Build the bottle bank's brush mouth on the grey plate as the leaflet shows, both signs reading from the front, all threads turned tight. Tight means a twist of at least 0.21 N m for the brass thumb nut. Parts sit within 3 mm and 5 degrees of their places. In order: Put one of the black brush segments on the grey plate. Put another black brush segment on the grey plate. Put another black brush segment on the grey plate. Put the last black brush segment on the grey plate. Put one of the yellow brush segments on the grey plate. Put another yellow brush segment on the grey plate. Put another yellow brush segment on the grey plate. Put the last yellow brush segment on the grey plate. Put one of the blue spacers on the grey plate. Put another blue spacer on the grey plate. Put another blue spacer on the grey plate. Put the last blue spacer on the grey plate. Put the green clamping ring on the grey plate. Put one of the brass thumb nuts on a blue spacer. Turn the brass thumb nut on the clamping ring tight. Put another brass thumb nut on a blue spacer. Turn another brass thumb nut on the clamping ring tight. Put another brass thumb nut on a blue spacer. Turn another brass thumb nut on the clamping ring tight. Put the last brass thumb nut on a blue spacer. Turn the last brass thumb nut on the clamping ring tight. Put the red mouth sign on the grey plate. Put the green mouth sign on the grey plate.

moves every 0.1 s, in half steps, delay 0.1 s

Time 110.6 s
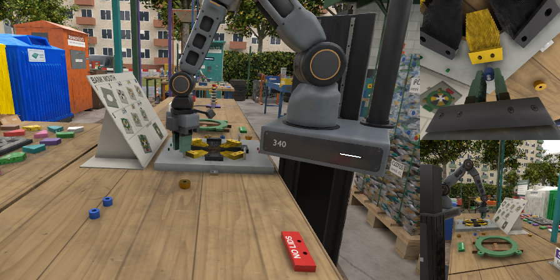C515 R482561452500600500570500428019e522436449

R500510500
R500512500
R500512500
R500510500
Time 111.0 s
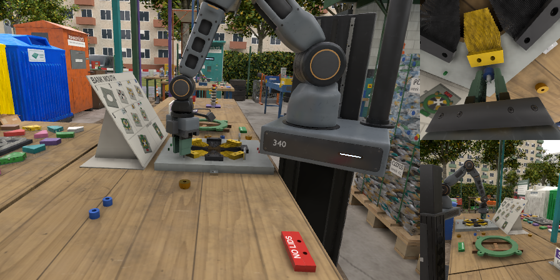C515 R482564452500600500570500428019e521438450

R499510498
R500510500
R500510500
R500508500
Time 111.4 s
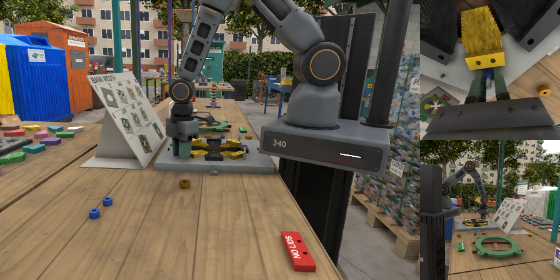C515 R482566452500600500570500428019e519439450

R500504500
hold
hold
R500500500
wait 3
R500500500500500500510
R500500500500500500508
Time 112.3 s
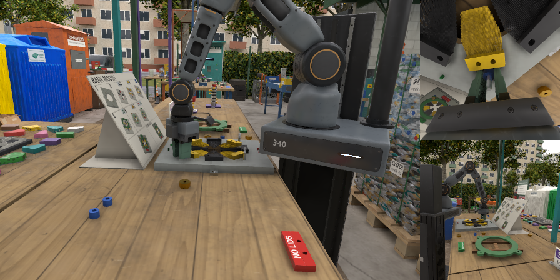C515 R482566452500600500570500428019e519439450

hold
hold
hold
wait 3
R500484500
